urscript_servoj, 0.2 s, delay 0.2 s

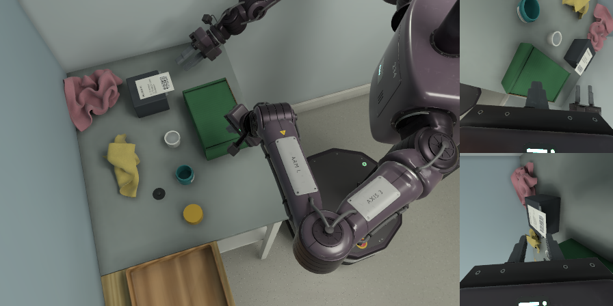R joints 72 49 -95 85 -7 0 -6, 697 -130 928, 70 57 -43, -39 -21 -90, 36. L joints 104 51 -107 123 -54 -16 36, 500 98 969, 46 -29 -84, 71 -45 54, 0. Torso joints 717. Base. Camera 404 610 1953, 8 -40 -91, -99 -17 -1
servoj([1.2606, 0.8574, -1.6555, 1.4749, -0.1141, 0.0045, -0.1084]) # right
rq_move(172) # right
servoj([1.8076, 0.8892, -1.8603, 2.1394, -0.9435, -0.2874, 0.6223]) # left
rq_move(255) # left
set_torso([0.717])
set_base([0.000, 0.000, 0.0000])

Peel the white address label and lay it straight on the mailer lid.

servoj([1.1935, 0.8086, -1.6570, 1.4075, -0.0061, 0.0234, -0.1539]) # right
servoj([1.8072, 0.8888, -1.8605, 2.1381, -0.9429, -0.2870, 0.6214]) # left
rq_move(254) # left
set_base([0.000, 0.000, 0.0002])
